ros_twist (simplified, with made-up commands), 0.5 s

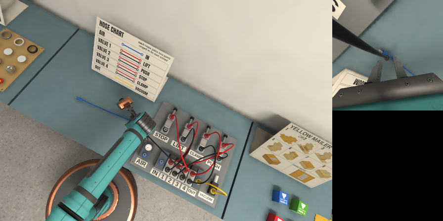R 522 146 44, 7 34 -94, -99 14 -2, 33. Base. Camera 369 -26 961, 33 9 -94, 68 -72 17

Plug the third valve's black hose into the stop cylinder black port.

twist: {linear: {x: -0.001, y: -0.001, z: -0.010}, angular: {x: 0.01, y: 0.00, z: 0.00}}
gripper: {position: 0.000}
cmd_vel: {linear: {x: 0.000, y: 0.000}, angular: {z: 0.000}}
